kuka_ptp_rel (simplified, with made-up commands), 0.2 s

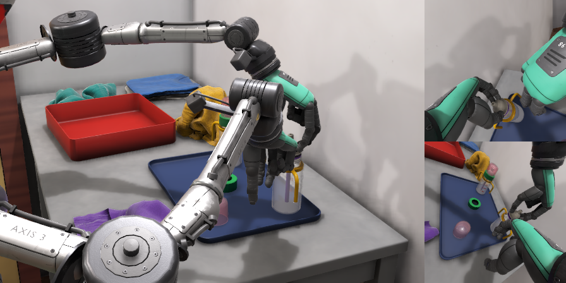R joints 87 41 -58 93 78 -73 -1, 613 -107 101, -2 0 -100, 68 73 -1, 53, tips 15 12 124, 24 80 125, 7 81 125, -10 40 66, -22 39 59. L joints 118 8 -96 50 99 -57 7, 713 -38 144, -1 -1 -100, -81 59 1, 23, tips 15 -26 124, 24 -64 125, 6 -64 125, -10 -41 58, -22 -42 52. Torso joints 132. Base. Camera 217 -855 530, 35 86 -38, 93 -38 1

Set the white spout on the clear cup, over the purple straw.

R: PTP_REL {A1 -0.02, A2 0.08, A3 0.03, A4 0.10, A5 0.02, A6 0.01, A7 0.02}
R: GRIP(53.1)
L: PTP_REL {A1 -0.30, A2 0.04, A3 -0.08, A4 0.21, A5 -0.28, A6 0.32, A7 0.19}
L: GRIP(8.3)
